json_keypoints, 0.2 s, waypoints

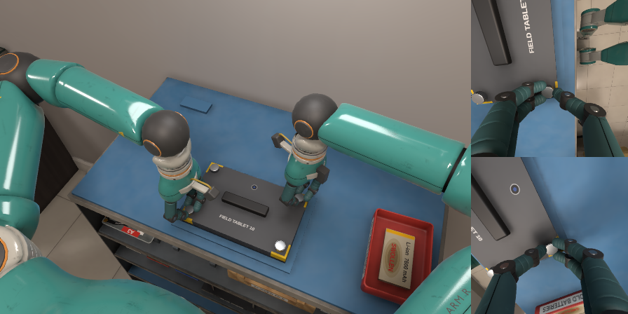R 469 -101 52, 0 0 -100, 92 -39 0, 8, tips 0 -13 145, 12 12 147, -12 13 146. L 355 98 51, 1 0 -100, -99 17 -1, 9, tips 0 13 145, 12 -13 147, -12 -12 147. Base. Camera 64 -163 700, 55 27 -79, 41 -91 -4
{"right": {"points": [469.7, -101.3, 171.8, 456.3, -95.3, 51.8, 482.2, -106.4, 51.7], "thumb": [0.0, -12.8, 145.0], "index": [11.5, 12.3, 146.6], "middle": [-11.5, 12.6, 146.0]}, "left": {"points": [353.2, 97.5, 171.4, 340.6, 100.0, 51.2, 368.7, 95.2, 51.5], "thumb": [0.0, 13.1, 145.1], "index": [11.5, -12.9, 146.5], "middle": [-11.5, -12.2, 146.6]}, "base": [0.0, 0.0, 0.000]}

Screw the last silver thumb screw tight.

{"right": {"points": [471.3, -98.5, 171.7, 463.8, -90.9, 51.8, 476.1, -106.7, 51.7], "thumb": [0.0, 1.8, 138.3], "index": [11.5, 0.2, 141.8], "middle": [-11.5, 1.4, 141.6]}, "left": {"points": [354.0, 99.3, 171.4, 347.6, 106.0, 51.3, 363.2, 93.5, 51.4], "thumb": [0.0, -1.8, 138.1], "index": [11.5, -0.7, 141.4], "middle": [-11.5, -0.1, 141.5]}, "base": [0.1, 0.1, 0.000]}
